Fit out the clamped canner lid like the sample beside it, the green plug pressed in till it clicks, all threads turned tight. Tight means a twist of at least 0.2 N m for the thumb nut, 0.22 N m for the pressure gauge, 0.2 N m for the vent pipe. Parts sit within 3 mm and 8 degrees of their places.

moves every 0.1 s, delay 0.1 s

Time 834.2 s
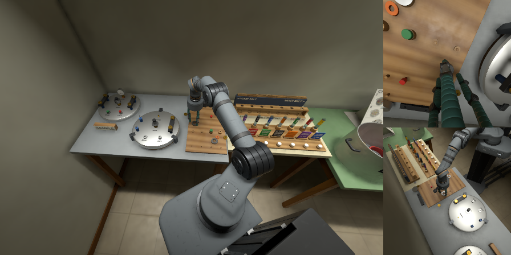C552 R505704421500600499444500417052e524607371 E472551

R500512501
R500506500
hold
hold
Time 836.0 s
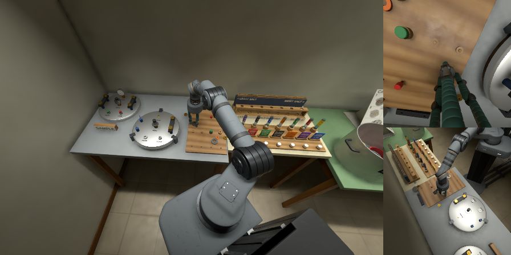C552 R505708421501600499444500417041e524610371 E472551

R485469496500495500500
R472468493500493500500
R461467492500491499500
R456467491499491499500
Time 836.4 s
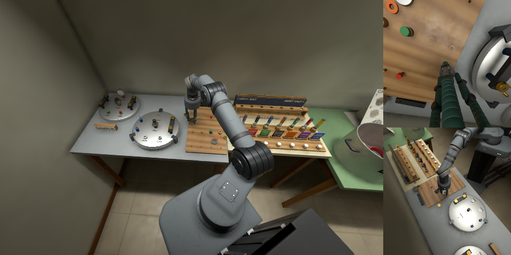C552 R497695420500600500450500413041e518601369 E472551

R454469490499490500500
R454470490500490500500
R453472490500490500500
R451473490500489500500e468493495
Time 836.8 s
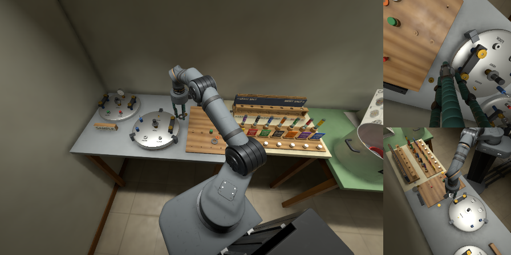C552 R477682415501600500464500407041e505594366 E472551

R450476490500489500500
R451477490500490500500
R450479490500490500500
R452485490500490500500
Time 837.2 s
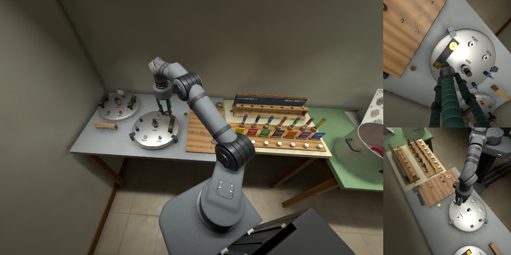C552 R459671412501600500477500403041e494591365 E472551

R457495491500491500500
R466504493500492500500
R481513496
R493516499500498501500
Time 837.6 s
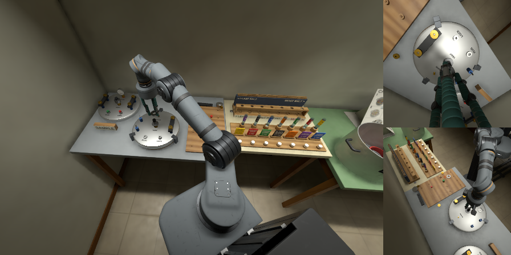C552 R441669408501600499491499400041e480593365 E472551

R500512501
R501506501
hold
hold
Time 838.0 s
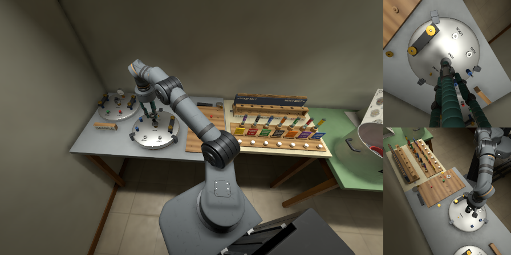C552 R439674408500600499492499400041e478596365 E472551

hold
hold
R500507500501500500500
R500513499
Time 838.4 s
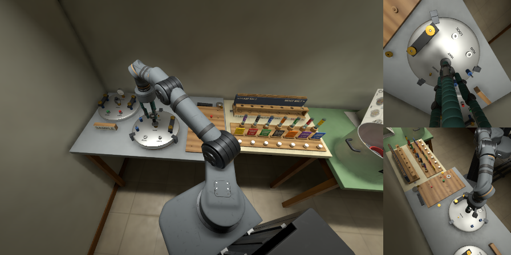C552 R439674407500600499492499400041e479596365 E472551

R500515499
R500512500e501509501
Re502508500
hold
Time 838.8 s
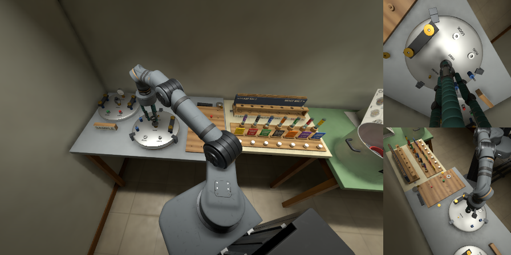C552 R439680407501600500492500400041e479600365 E472551

R500500500
hold
hold
R500501499
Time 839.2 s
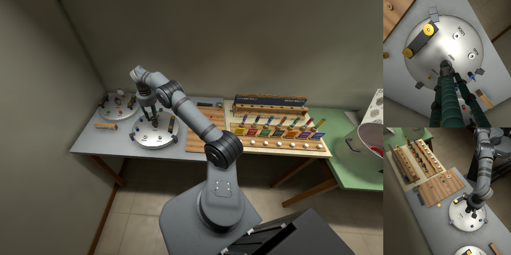C552 R439680407500600500492500400041e479600365 E472551

R500504499
R500507500
R499508500
R499506500
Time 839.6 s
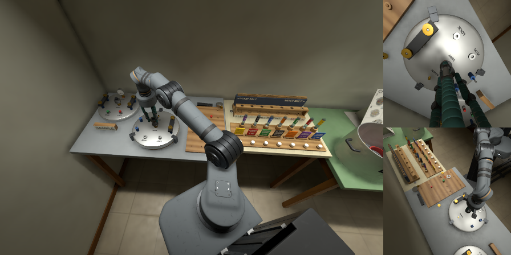C552 R439682407501600500492500400041e479601365 E472551

hold
hold
hold
hold
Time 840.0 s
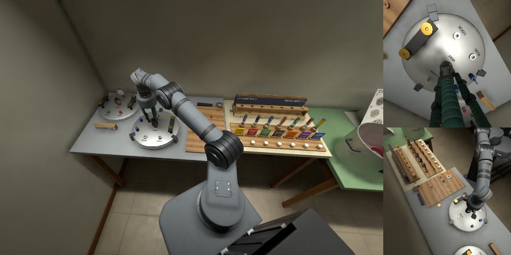C552 R438683407500600500492500400041e479602365 E472551

R500510500
R500519500
R500519500
R500513500
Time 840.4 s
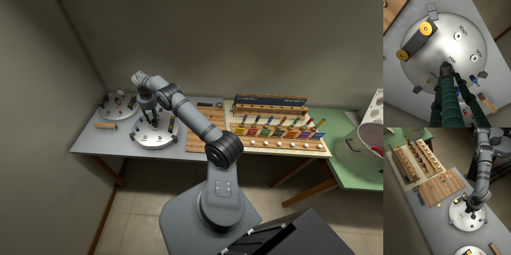C552 R438688407501600500493500400041e479605365 E472551

hold
R501502500
hold
hold
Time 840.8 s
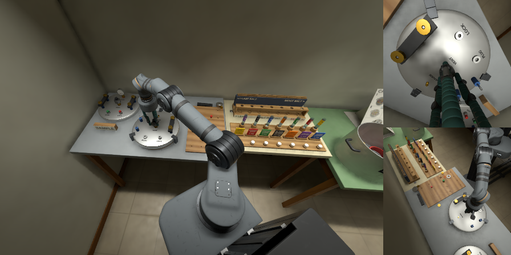C552 R438690407500600500492500400041e479606366 E472551

R500502500500500500513
hold
hold
hold
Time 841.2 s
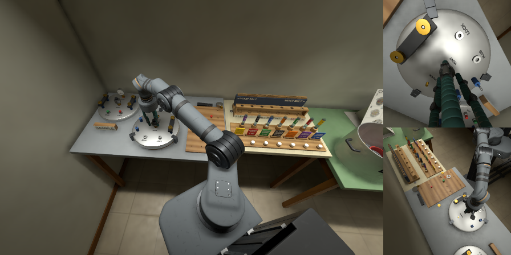C552 R438691407500600500492500400054e479606365 E472551

hold
hold
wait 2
R500488500
R501477500
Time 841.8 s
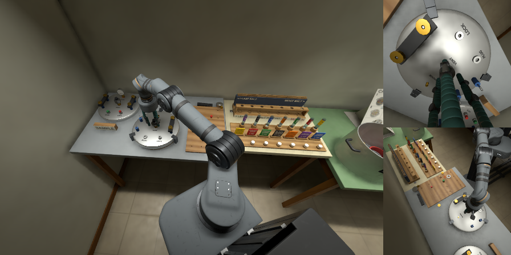C552 R439689407500600500492500400054e479605365 E472551

R506474499500499500500
R513479497
R527486493499498500500
R540492490499497500500
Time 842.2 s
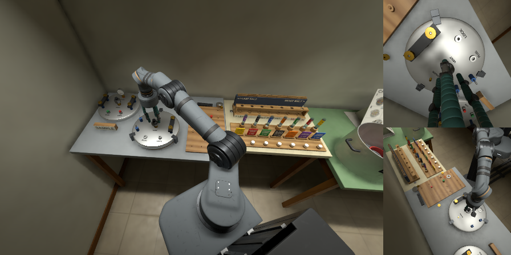C552 R444680405500600500494501400054e485597363 E472551

R549497488500497500500
R552499487500496500500
R553501486499496500500e543486485
R552503487499496500500e541490485
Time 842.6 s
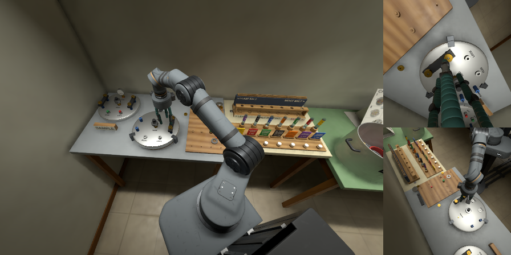C552 R466679400500600501500501400054e503589357 E472551

R553504487499497499500
R553505487499497499500
R553506487499496500500
R553507487499496500500
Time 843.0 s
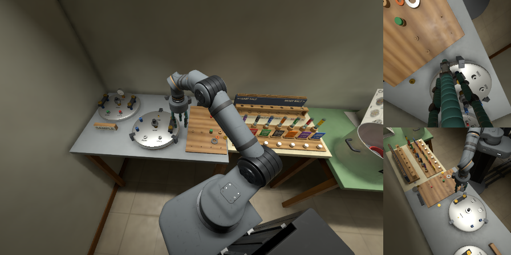C552 R485682395500600501505501400054e515586351 E472551

R553508487499496499500
R552509487499496499500
R551510487500497500500e530490488
R551512487500497500500e528486494
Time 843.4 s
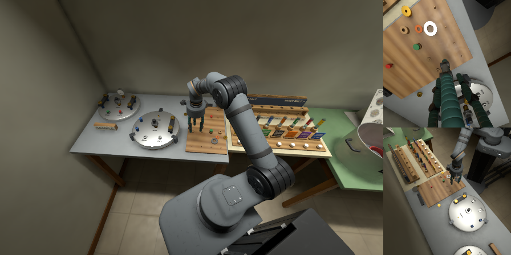C552 R508685390500600501511501401054e530582345 E472551

R551514487500496500500
R548516488499496499500
R542518490499497499500
R534520491500498499500
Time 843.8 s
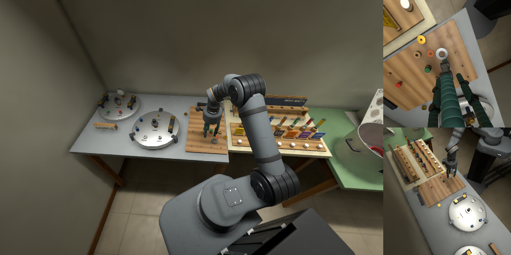C552 R529691384500600501516501401054e541578342 E472551

R522521495
R510518498500499500500
R503512500
R501506500
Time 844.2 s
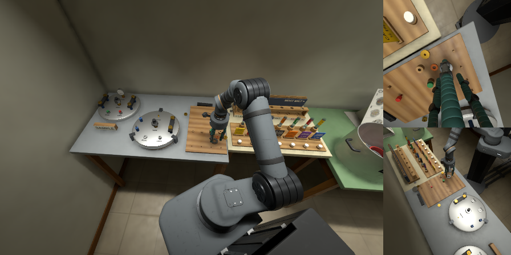C552 R537699382500600500518500402054e547582343 E472551

hold
Re493484521
hold
hold
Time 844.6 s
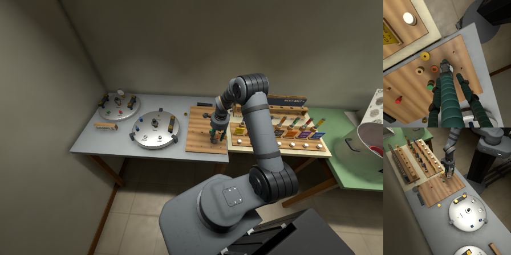C552 R537700382500600501518501402054e545579348 E472551

hold
hold
hold
R499510502
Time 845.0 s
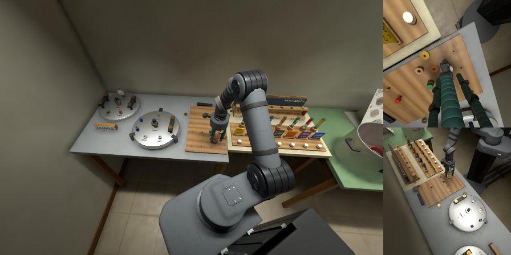C552 R537700383500600501518501402054e545579349 E472551

R499518502
R500518501
R500513500500500500500
R500507500
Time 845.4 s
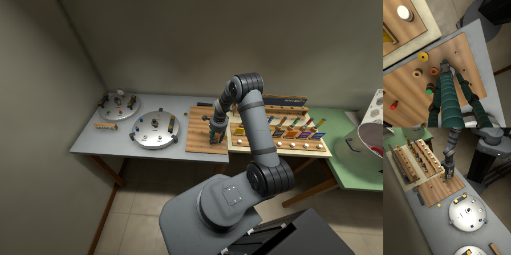C552 R537707383500600500518500402054e544584351 E472551

R500502500
hold
R500500500500500500490
R500500500
hold
